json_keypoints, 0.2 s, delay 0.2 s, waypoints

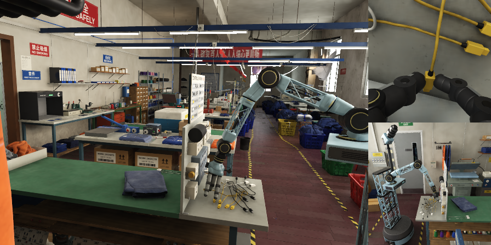R 778 252 63, 26 11 -96, -54 84 -5, 9, tips 0 -17 175, 30 107 171, 0 15 177, -30 106 171. Base. Camera 140 1655 702, 50 -85 -15, -86 -51 3
{"arm": {"points": [746.8, 238.9, 177.6, 786.1, 239.8, 63.3, 770.5, 264.1, 61.8], "thumb": [0.0, -17.5, 175.3], "index": [30.3, 107.1, 170.9], "middle": [0.0, 14.8, 177.0], "ring": [-30.3, 106.1, 171.4]}, "base": [0.0, 0.0, 0.000]}

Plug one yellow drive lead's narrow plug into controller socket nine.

{"arm": {"points": [747.4, 240.2, 179.1, 784.1, 244.3, 64.5, 773.3, 261.1, 63.4], "thumb": [0.0, -8.7, 172.6], "index": [30.3, 107.3, 170.8], "middle": [0.0, 1.4, 172.2], "ring": [-30.3, 104.6, 172.4]}}
